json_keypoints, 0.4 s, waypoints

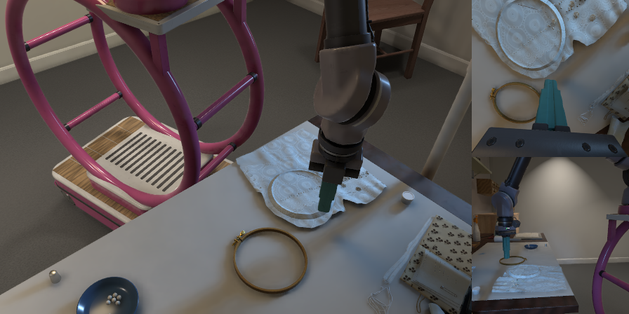R 796 -287 69, 0 0 -100, 94 33 0, 0. Camera 928 -774 634, -41 61 -68, 83 56 0
{"arm": {"points": [796.1, -287.1, 188.8, 786.6, -290.6, 68.8, 805.5, -284.0, 68.8]}}

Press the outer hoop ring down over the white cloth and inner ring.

{"arm": {"points": [803.1, -323.5, 184.5, 779.6, -331.9, 64.5, 826.5, -315.5, 64.5]}}
